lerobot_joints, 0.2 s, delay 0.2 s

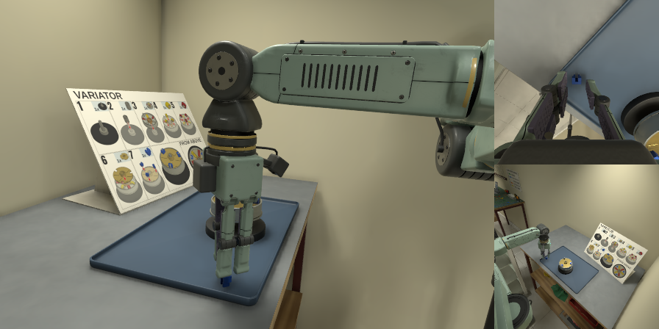R joints -108 105 87 97 -105 -91 -51, 501 438 52, 0 0 -100, 87 -49 0, 28. Torso joints 619. Base. Camera 263 764 273, 53 -82 -22, -83 -55 5
{"j1.pos": -108.1, "j2.pos": 105.0, "j3.pos": 86.9, "j4.pos": 97.3, "j5.pos": -105.4, "j6.pos": -90.9, "j7.pos": -50.5, "grip.pos": 24, "t1.pos": 618.7, "forward.pos": 0.0, "left.pos": 0.0, "turn_left.pos": 0.0}

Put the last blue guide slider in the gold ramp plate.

{"j1.pos": -108.1, "j2.pos": 103.6, "j3.pos": 87.9, "j4.pos": 98.1, "j5.pos": -103.9, "j6.pos": -90.0, "j7.pos": -50.1, "grip.pos": 20, "t1.pos": 618.7, "forward.pos": 0.0, "left.pos": -0.1, "turn_left.pos": 0.0}
